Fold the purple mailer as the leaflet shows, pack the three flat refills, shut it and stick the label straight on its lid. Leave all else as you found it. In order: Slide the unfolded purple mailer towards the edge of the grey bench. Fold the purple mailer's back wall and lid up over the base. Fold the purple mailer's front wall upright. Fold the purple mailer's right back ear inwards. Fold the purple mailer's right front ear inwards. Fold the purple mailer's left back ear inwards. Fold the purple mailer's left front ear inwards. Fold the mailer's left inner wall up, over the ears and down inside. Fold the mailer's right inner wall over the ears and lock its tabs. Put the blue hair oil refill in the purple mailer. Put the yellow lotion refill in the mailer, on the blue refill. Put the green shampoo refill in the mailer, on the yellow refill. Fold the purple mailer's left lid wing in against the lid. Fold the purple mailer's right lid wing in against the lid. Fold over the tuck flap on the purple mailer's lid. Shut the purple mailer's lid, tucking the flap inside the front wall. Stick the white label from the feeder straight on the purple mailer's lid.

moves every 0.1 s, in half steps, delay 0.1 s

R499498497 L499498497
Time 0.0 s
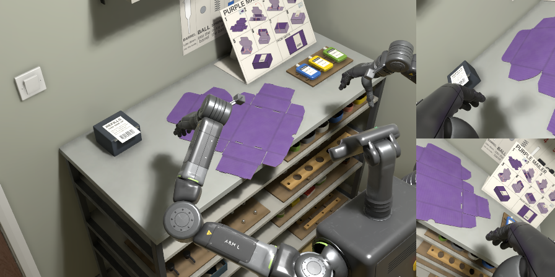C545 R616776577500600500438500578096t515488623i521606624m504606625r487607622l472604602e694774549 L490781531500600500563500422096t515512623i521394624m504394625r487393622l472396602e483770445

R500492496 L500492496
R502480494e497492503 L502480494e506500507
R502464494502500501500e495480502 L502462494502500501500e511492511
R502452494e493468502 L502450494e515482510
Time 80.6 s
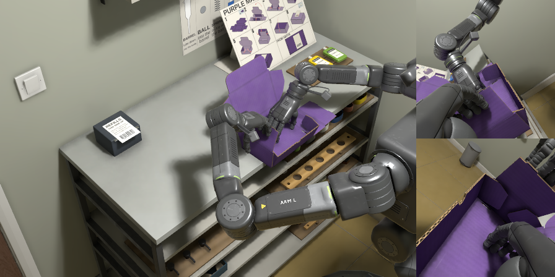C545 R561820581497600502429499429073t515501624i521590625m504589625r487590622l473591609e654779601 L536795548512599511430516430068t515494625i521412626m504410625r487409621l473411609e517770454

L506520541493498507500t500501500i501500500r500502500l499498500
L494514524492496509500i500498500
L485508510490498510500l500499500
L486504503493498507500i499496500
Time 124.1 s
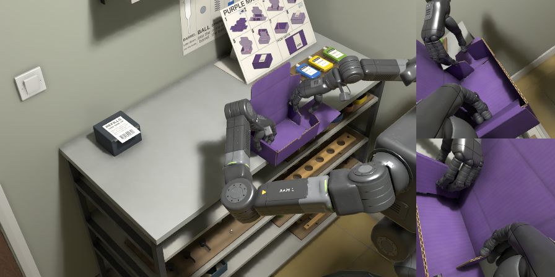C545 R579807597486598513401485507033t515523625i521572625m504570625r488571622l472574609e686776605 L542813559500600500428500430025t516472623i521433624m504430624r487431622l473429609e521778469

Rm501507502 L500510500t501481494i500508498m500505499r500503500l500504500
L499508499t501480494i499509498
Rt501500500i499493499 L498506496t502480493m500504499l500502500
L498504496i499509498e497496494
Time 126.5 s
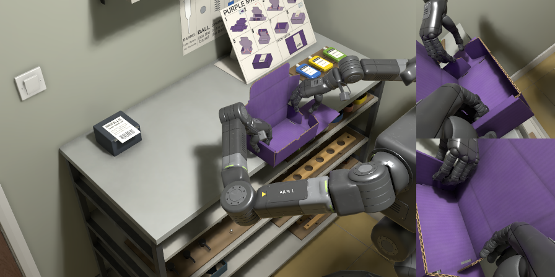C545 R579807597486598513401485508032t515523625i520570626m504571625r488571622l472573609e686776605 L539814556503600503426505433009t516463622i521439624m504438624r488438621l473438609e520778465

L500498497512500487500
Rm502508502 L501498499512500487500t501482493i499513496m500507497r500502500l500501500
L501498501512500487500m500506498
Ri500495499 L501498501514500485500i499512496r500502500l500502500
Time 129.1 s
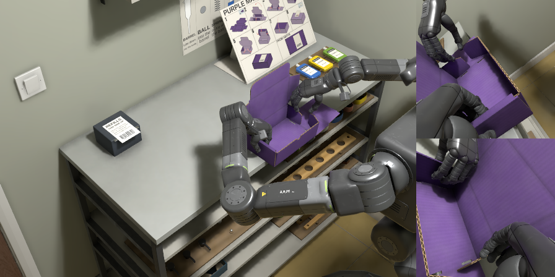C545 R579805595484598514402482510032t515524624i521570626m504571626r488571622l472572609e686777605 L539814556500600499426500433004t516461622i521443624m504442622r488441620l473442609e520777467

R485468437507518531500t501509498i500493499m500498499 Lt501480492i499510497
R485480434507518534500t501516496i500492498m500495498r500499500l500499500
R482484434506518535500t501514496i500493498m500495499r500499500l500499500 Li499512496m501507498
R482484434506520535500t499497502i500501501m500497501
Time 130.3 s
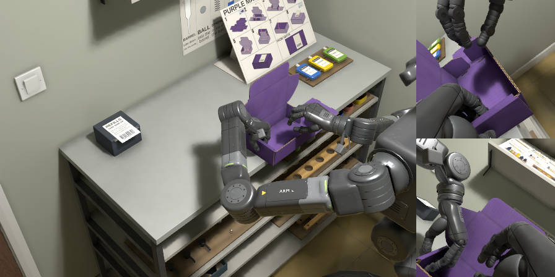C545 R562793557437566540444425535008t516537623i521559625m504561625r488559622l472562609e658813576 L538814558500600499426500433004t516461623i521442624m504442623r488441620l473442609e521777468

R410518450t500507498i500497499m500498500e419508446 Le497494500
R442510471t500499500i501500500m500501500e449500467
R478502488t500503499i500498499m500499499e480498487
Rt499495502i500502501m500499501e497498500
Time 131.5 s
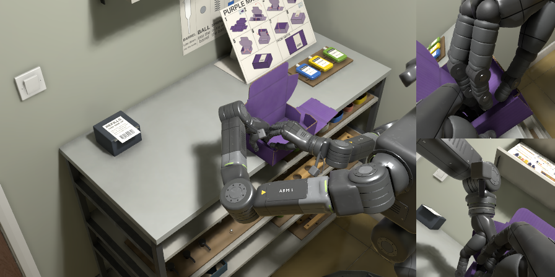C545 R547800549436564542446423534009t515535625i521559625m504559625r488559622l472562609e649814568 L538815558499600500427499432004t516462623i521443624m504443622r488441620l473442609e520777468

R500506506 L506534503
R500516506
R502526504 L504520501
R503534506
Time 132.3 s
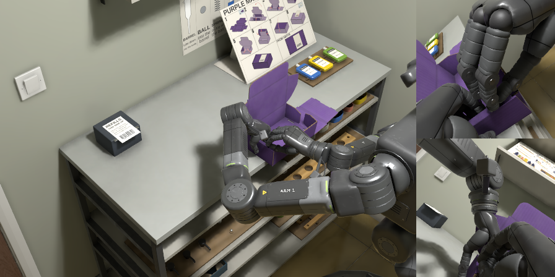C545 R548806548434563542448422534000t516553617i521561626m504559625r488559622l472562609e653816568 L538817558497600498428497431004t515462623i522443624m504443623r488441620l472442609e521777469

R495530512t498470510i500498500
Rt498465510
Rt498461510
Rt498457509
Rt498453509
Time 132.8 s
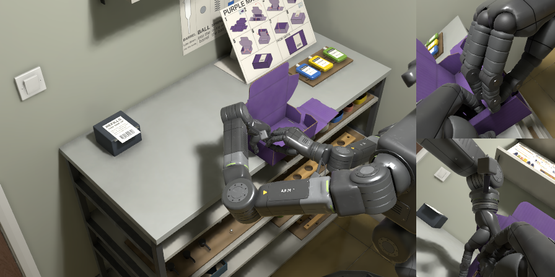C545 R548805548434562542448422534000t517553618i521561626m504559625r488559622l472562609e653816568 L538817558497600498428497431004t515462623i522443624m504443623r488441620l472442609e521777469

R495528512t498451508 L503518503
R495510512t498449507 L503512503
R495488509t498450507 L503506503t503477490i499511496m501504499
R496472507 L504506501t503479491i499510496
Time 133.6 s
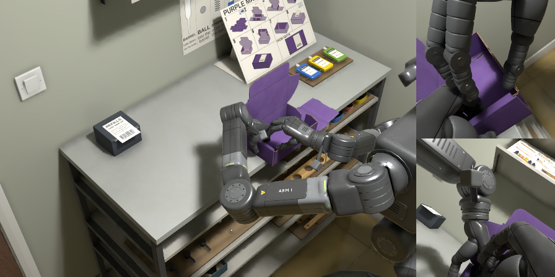C545 R551796552439569539442428538041t516505626i521561626m504562625r488562622l472564609e650813571 L538817558498600498427498431006t515464623i522443624m503442624r488441620l472442609e520777469

R558486537483500474500t499493499i500504500m500504500r500506500l500505500e518486530 L504504498501500499500t500499500m500499500l500499500
R558486537483500474500t501503500i500498498m500501499 Lt500499499i500499500r500498500l500498500
R558488537485500475500t501511501m500501499r500505500l500506500 L504496498501500499500t500501500i500498500m500497500r500497500l500497500
R558488540485500475500t500499499i500506500m500505500l500504500 L504486498501500499500t500508500i500492500m500492500r500493501l500491500
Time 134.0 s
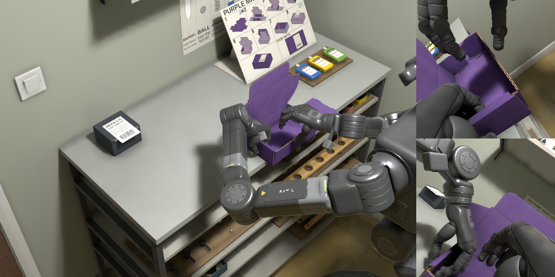C545 R563794560453583530430444545042t515506626i521561624m504564624r487568622l473569609e654810577 L538817558499600499427499431010t515465623i522441624m503440624r488439620l472439609e521778468

R555490540485500475500t500500499i500511502m500508501r500504500l500505500 L504472498t500507501i500494501m500495501r500497501l500494500
R552494540486500479500t500502498i500509501r500503500 L503464497t500509501i500492501m500493501r500494501l500492500
R548500539490500485500t500508499i500506500m500505500r500505500l500504500e536486528 L504466496t500504501i500497501m500497501r500497500l500496500
R545506542492500488500t500512500r500503500l500503500e546486529 L506466497t500506500i500494500m500494500r500493500l500493500
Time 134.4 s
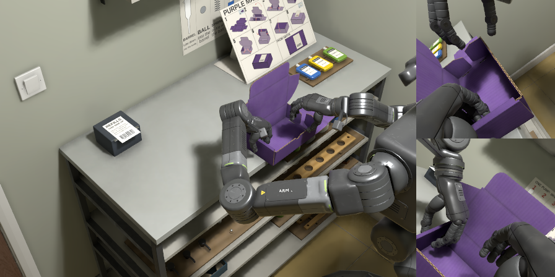C545 R574794568466592521423460549046t515511624i521573625m504573625r487574622l473575609e660807582 L539811557500600500427500431028t515474624i522432625m503432625r488432621l472429609e520776468

R543506542494498489500t500507500i500505500m500504500r500504500l500504500 L506466497t500502500i500498500m501498500r500498500l500498500
R544506541494498489500i500503500r500503500l500503500 L504466498t500506500i499494500m501494500r500494500l500495500
R544504541494498489500t500499500i500503500m500504500r500504500l500504500 L503466497t501503500i499498500m500498500r500498500l500498500
R545506542492498488500t500497500i500503500m500504500r500504500l500504500 L503464497t501506500i500494500m500494500r500494500l500494500
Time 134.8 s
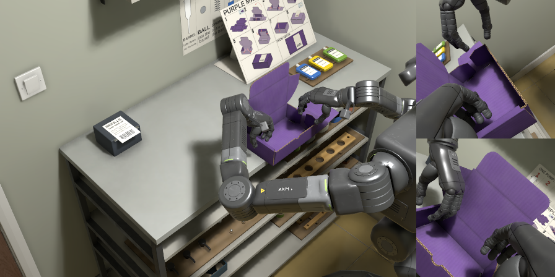C545 R582795576473595517419468550045t515517624i521577625m504576625r487577622l473579609e670805587 L539805557500600500427499431038t515479624i521427625m504427625r488426621l473425609e519773468

R548508545492498488500t500498500r500502500l500502500 L504468498t500502500i500498500m500498500r500498500l500498500
R551514548494498489500t500496500i500505500m500504500r500504500l500504500 L513476509t500506500i500494500m500494500r500494500l500494500
R554518547495500490500t500498500i500502500m500502500r500502500l500502500 L523484522501502501500t500503500i500498500m500498500r500498500l500498500
R557528547495500493500t500494500i500505500m500505500r500506500l500505500 L528488529t500507500i500494500m500494500r500493500l500493500
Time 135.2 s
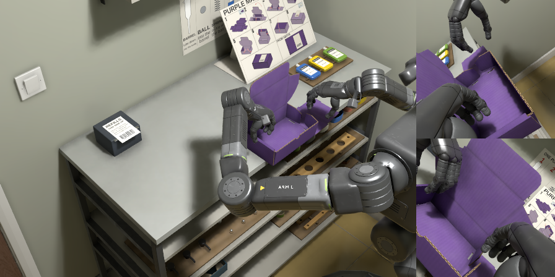C545 R592798585480597513417477550053t515513625i521581625m504581625r487581622l473584609e683801590 L541800559499600500427500432048t515484624i521422625m504422625r488421621l473419609e519771471

R557534547t500498500i500502500m500502500r500502500l500501500 L527490530503502500500t500502500i500498500m500498500r500498500l500498500
R557540545499500499500t500494500i500506500m500506500r500506500l500504500 L525490529t500507500i500493500m500494500r500493500l500494500
R552538538 L525492529t500502500i500498500m500498500r500498500l500499500
R532524521l500503500 L524496527501500501500t500507500i500494500m500493500r500493500l500494500
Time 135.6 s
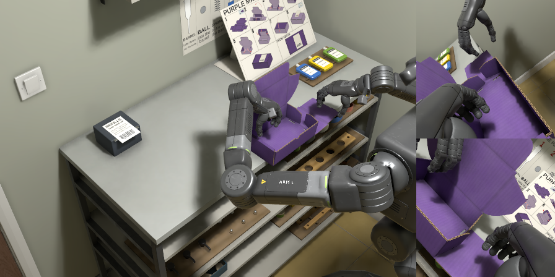C545 R605807595482598511416479550065t515507625i521587625m504587625r487588622l473589609e703798588 L547798566499600501426500432059t515490624i521416625m504416625r488416621l472414609e521771477

L521506525t500502500i500498500m500498500r500498500l500498500
L516536521503500500500t500506500i500495500m500494500r500495500l501498500e508512512
L512568514i500496500l500498499
L506590505m500497500
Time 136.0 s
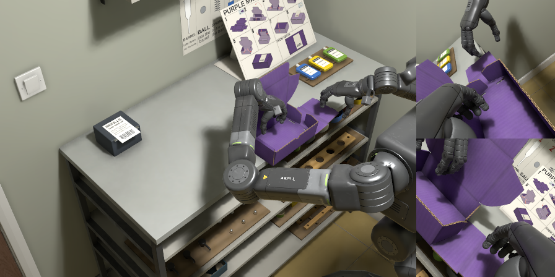C545 R605807596482598511416479550066t515506625i521587625m504588625r487588622l473588610e706797588 L550805570499600502426501432070t515495624i521411625m504411625r488411621l473411609e522774480

R500498497 L503590500
L500572497
L501548499
L501534499
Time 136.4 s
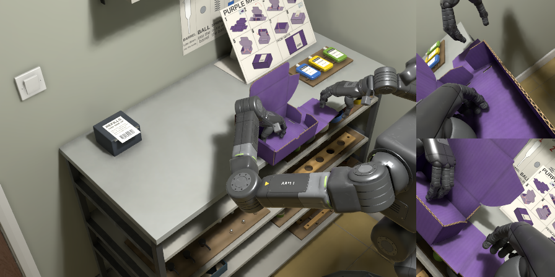C545 R605807596482598511416479550066t515506625i521587625m504588625r487588622l473588610e706797588 L550820571499600502426501432072t515497624i521410625m504410625r488410621l473411609e525781479

L500532497
L500534494t500498500
L497534494t500497500
L497534494499502499500t500496501
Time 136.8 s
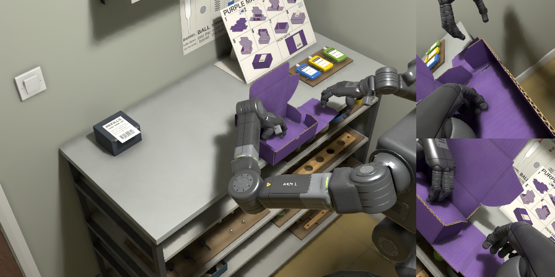C545 R605807595482598511416478550066t515506625i521587625m504588625r487588622l473588610e706797588 L551820571499600503426501432074t515499624i521410625m504410625r488410621l473411609e525781480

hold
Lt500495501m500500501
hold
Lt500494501m500499501
R493500505
R492502506 Lt500493501
Li501499500
Lt500492500
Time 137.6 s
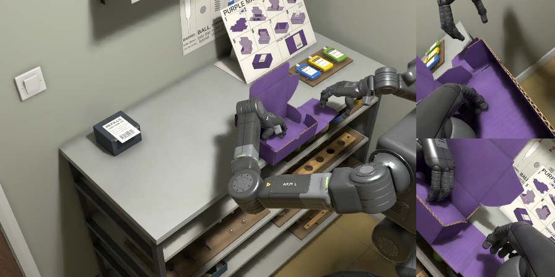C545 R605808596482598511416479550066t515506625i521587625m504588625r487588622l473588610e705798588 L551820571498600503426501432074t515499624i521411625m504410625r488410621l473411609e525781480

Li501498500
Lt499491500
R496496502i500499500r500499500 Lt499491501
R494468503499500499500t500501500m500499500
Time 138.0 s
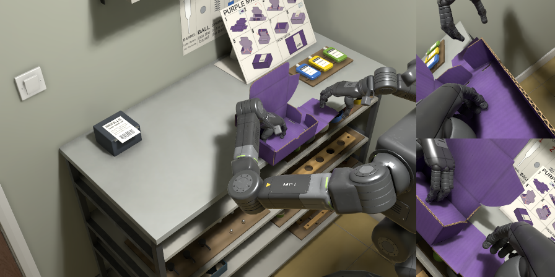C545 R605807595482598511416479550066t515506625i521587625m504588625r487588622l473588610e705797588 L550820571498600503426501432074t515498624i521410625m504409625r488410621l473411609e525781480

R492436503496502499500t500502500i500497500m500498500r500498500l499501500 Lt499491501
R489440503494504497500t500503500m500499500r500497500l499499500 Lt499490501i501499500
R485464502491504497500t500509500i500495500m500498500r500494500l500495500
R483486501490506499500t500503500m500496500r500497500l500499500
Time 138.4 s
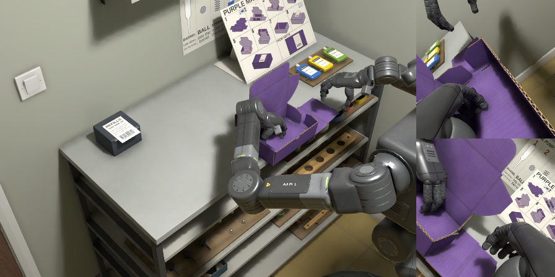C545 R603797596483598508417481553060t515510625i521584625m504586625r487584622l473586610e698795593 L550820571498600503426501432074t515498624i521410625m504409625r488410621l473411609e525781480

R482494502490506499500t500504500i500495500m500495500r500495500l500497499 Lt499489501
R482498502489506498500t500503500i500496500m500495500r500496500l500497499
R482500502489506498500i500495500m500495500r500495500 Li501500501
R482500502491506497500t500504500i500496500m500495500r500496500l500495500 Lm500501501
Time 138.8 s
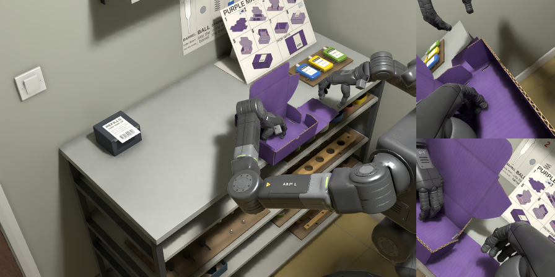C545 R600796595484599501419486557049t515515625i521578625m504580625r487579622l473582609e692796594 L550820571498600503426501432074t515498625i521409625m504409625r488410621l473411609e525781480

R483502503491506497500t500504500i500495500m500495500r500495500l500494500 Lt499493500
R483502503490506499500t500504500m500495500r500496500 Lt500493500i500503500m500502500
R485502502490506499500t500504500i500495500m500495500r500495500l500495500 Lt500490501i500505500m500503500
R485500502491506497500t500504500m500495500r500496500 Lt500487501i500506500m500503500
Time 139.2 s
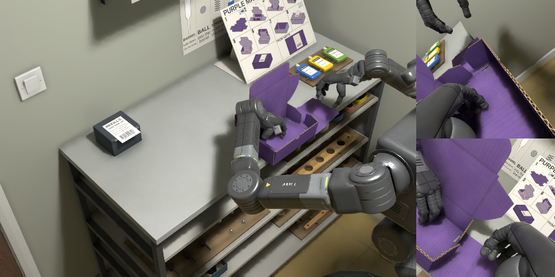C545 R597797595485599495422491562037t515520625i521572625m504573625r487572622l473574609e687797594 L551820571498600503426501432074t515499624i521410626m504410625r488410621l473410609e525781480

R485502502491506497500i500499500m500499500r500495500l500495500 Lt500488501
R483502503490506499500t501512497i500495499m500497499 Lt500489500i500504500
R485502502490506499500t500504500i500496500m500496500r500496500l500496500
R483500503491506497500t500503500i500496500r500496500l500496500
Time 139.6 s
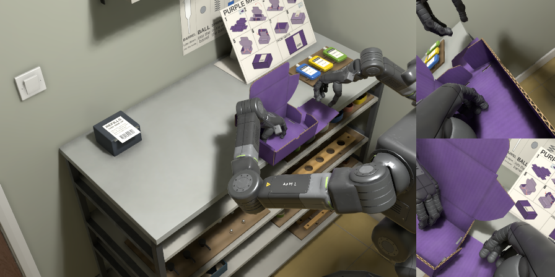C545 R595797595486598489425496566025t516527624i521567625m504568625r487567622l473569609e683797594 L551820571499600503426501432074t515499624i521411625m504411625r488410621l473410609e525781480

R483502501491506497500t499500501i500497501m500496501r500495500l500495500 Lt500491501i500503500m500501500
R483502501490506499500t499503500i500496500m500495500r500496500l500496500 Lt500492501i500502500
R483504501489506498500t500504500i500495500m500495500r500495500l500496500 Lt500493501
R483504503489508498500t500504500i500495500m500495500r500496500l500496500 Lt500494500i500501500
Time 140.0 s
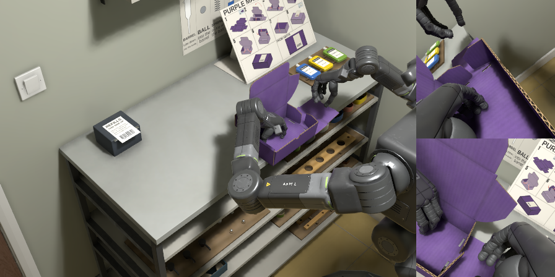C545 R592797595486597482428502569017t515530624i521562625m504563625r487561622l473564609e679797594 L551820571498600503426501432074t515499624i521411625m504411625r488410621l473410609e525781480

R482506502490508499500t500504500i500495500m500495500r500495500l500496500 Lt500495500m500500501
R482508502491506497500t500504500i500495500m500495500r500496500l500496500
R485512502491506497500t500504500i500495500m500495500r500495500l500496500 Li500500501
R486524501491506497500t500504500i500495500m500495500r500494500l500496500 Lt500496501
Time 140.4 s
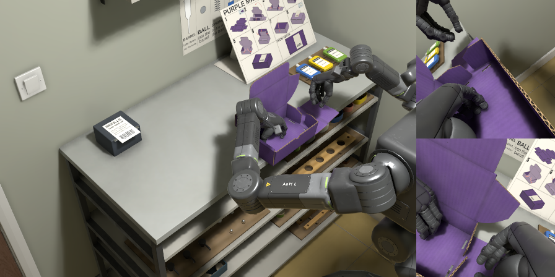C545 R589799595487597478431507572007t515534624i521557626m504557626r487557622l473559609e675798594 L551820571498600503426501433074t515499624i521410625m504410625r488410621l473410609e525781480

R487540502493506499500t500504500i500494500m500495500r500494500l500496500
R490556502t500504500i500495500m500495500l500496500
R493564502497500500500t500504500l500496500
R477546492t500504500 Lt500494501i500501500
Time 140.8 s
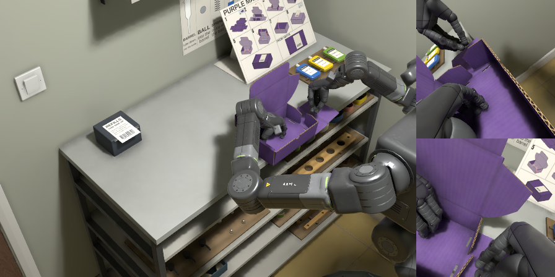C545 R588809594487596474432510573000t515539624i521551626m504551626r487551622l473554609e678802590 L551820571499600504426501433074t515499624i521411626m504411625r488410621l473410609e525781480

R455520483i500498499m500499499 Lt500492501i500502500m500501500
R444504472t501510496i499494497m500497498
R448500465t501513495i499492497m500496498
R459500456t500504499i499497499m500499500
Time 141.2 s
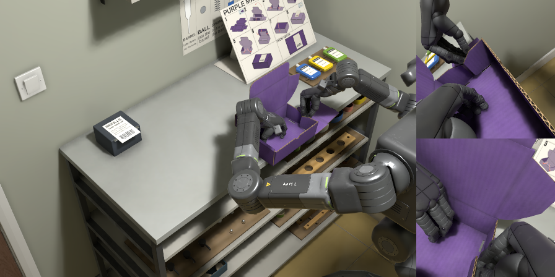C545 R579811589487596474432510573000t515542624i521551626m504549624r487551622l473553609e669804588 L551820571499600503426501433074t515499624i521411625m504411625r488410621l473410609e525781480

R470498450t501502499
R482500464t501502499i500497499
Rt502511496i500493497m500498499
Rt503521491i499487494m500495497
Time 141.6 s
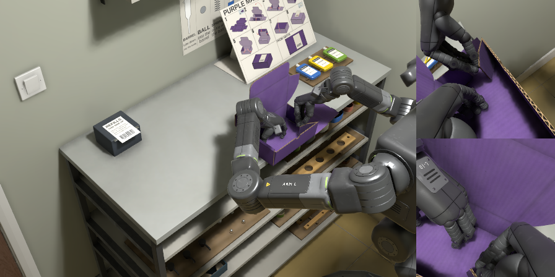C545 R575811582486596474432510573000t515542624i521551626m504549625r487551622l473553609e664805586 L551820571498600503426501433074t515499624i521411625m504411625r488410621l473410609e525781480

R499500501t504527486i498484492m501493496
Rt504525488i498484493
hold
hold
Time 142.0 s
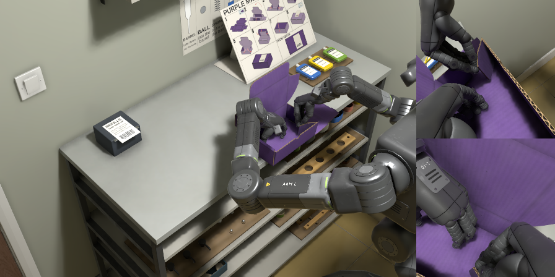C545 R575811582486596474432510573000t514546622i519552626m505549624r487551622l473553609e664805586 L551820571498600503426501433074t515499624i521411625m504411625r488410621l473410609e525781480

Rt503516492i501486494m500495498
Rt502508496i502491497m499498499
R499502501t501499499i501497499m499500500
Rt500497500i499499499m499501500
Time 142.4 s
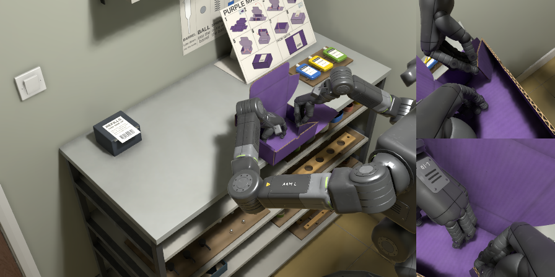C545 R575811582486596474432510573000t514545622i522551626m504549625r487551622l473553609e664805586 L551820571498600503426501433074t515499624i521411625m504411625r488410621l473410609e525781480

Rt500498500i499499499
R499502501t500499500
hold
Ri500498500
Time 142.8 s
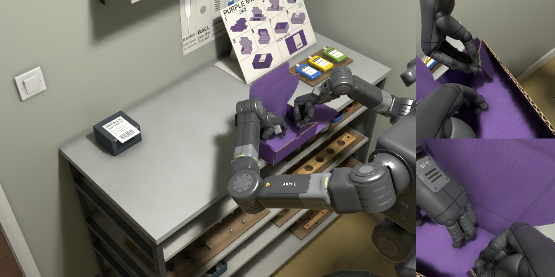C545 R575811582486596474432510573000t514542622i522552625m503550625r487551622l473553609e664805586 L551820571498600503426501433074t515499624i521411625m504411625r488410621l473410609e525781480

hold
Rm501499500
hold
R500496511
R505484527t501501500
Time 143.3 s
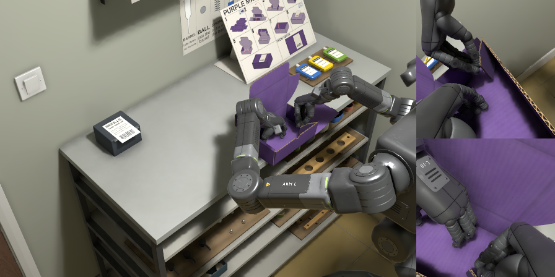C545 R575811582487596474432510573000t514542622i522551626m504550625r487551622l473553609e665805586 L551820571498600503426501433074t515499624i521411625m504411625r488410621l473410609e525781480

R511468538t501501500r500501500
R517448532503500500500t501499501i500502500m500502500r500503500l499502500e504470528
R519446520507498501500t500494501i500507500m500507500r500507500l500506500
R519462512510494501500t500493501i500509501r500507500l500506500
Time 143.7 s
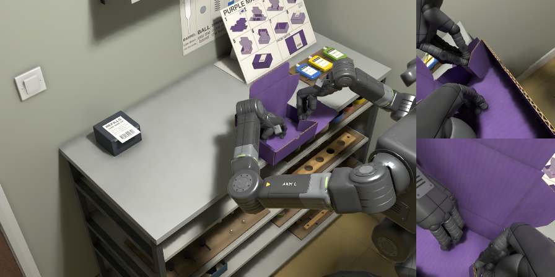C545 R578804588486596475432509573000t514541623i522552626m504551625r487553622l473554609e666800591 L551820571498600503426501433074t515499624i521411625m504411625r488410621l473410609e525781480

R519484509508494500500t500494501i499506500m500506500l500506500
R519494506508494500500t500495501i499505500m500506501r500505500l500506500
R519498506509494503500t501496501i499503499m500506500r500505500l500505500
R519500506509494503500t501495500i500504499m500505500r500505500l500505500
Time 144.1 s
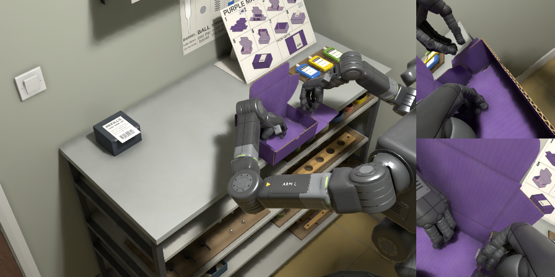C545 R583800590487597481429504570011t514533624i521560626m504560626r487560622l473562609e670799592 L551820571498600503426501433074t515499624i521411625m504411625r488410621l473410609e525781480

R519500506508494500500m500503500
R519500506508494500500t500495500i500505500m500504500r500504500l500505500
R519500506510494501500m500504500r500504500
R519502504509494503500t500495500i500505500m500505500r500505500l500505500
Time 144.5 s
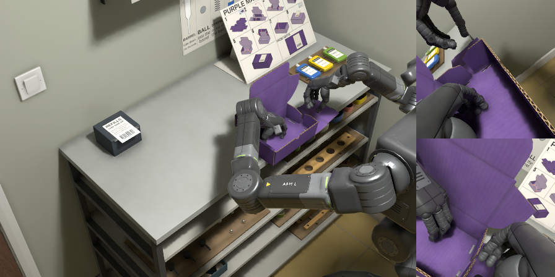C545 R587800591486598487426499567022t515528624i521565625m504565625r487566622l473568609e676799593 L551820571498600503426501433074t515499624i521411625m504411625r488410621l473410609e525781480

R517500505507494501500i500504500m500504500r500504500
R519500506508494500500t500495500i500505500m500505500r500505500l499505500
R519500506510494501500
R517502505510494501500t500495500i500504500m500505500r500504500l500505500
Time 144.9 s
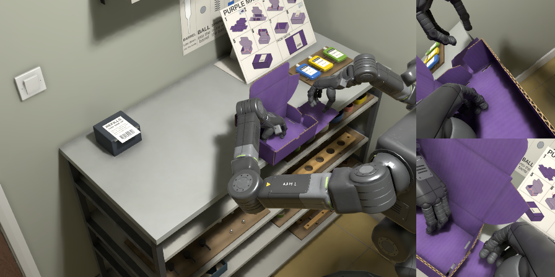C545 R592800592486599493423493564033t515523624i521571625m504571625r487572622l472573609e682799593 L551820571498600503426501433074t515499624i521411625m504411625r488410621l473410609e525781480

R519500506510494501500t500496500i500504500r500504500 L497534494497500497500
R519500506507494501500t500495500i500505500m500505500r500505500l500504500 L497534494496500496500
R519500506507494501500l500503500 L497534494494500495500
R517502505508494500500t500495500i500504500m500504500r500504500l500505500 L496534496493500493500
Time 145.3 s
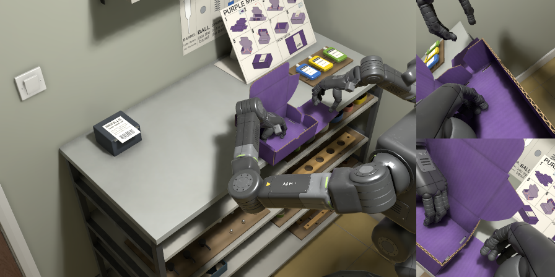C545 R597800593484599499421488560044t515517624i521577625m504577625r487577622l473579609e689798593 L551820571500600502426501432074t515499624i521411625m504411625r488410621l473410609e525781480

R517502505510494501500i500503500m500503500r500503500 L494534495491502492500
R517500505510494501500t500495500i500505500m500505500r500505500l500504500 L495532493491502492500
R519500506510494501500l500503500 L495532493491500492500
R519500506510496501500t500495500i500505500m500505500r500505500l500504500 L496532496491500492500
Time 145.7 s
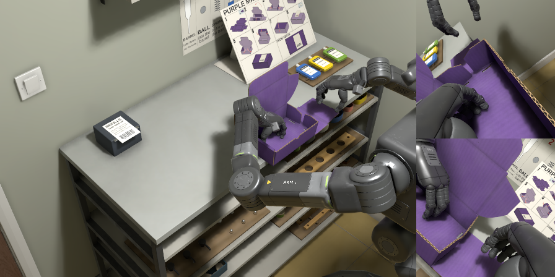C545 R600800594484599505419484556053t515513624i521581625m504581625r487582622l473584609e695796593 L551820571503600498426501433073t515499624i521412626m503410624r488410621l473410609e526780482

R517514505507496501500m500503500l500503500
R517542505507494501500t501495500i500505500m500505500r500505500l500502500 L497532494494500495500
R514552505507494501500
R509534503m500502500
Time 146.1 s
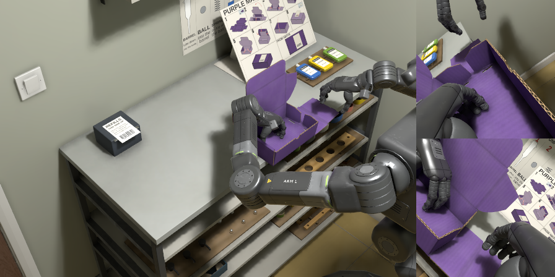C545 R605805595482598510417480551064t515508624i521587625m504587625r487587622l473588609e705796589 L550820571505600496426501432073t515499624i521412626m504411624r488410621l473410609e526780483

Rt500499500
hold
hold
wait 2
Re493516490
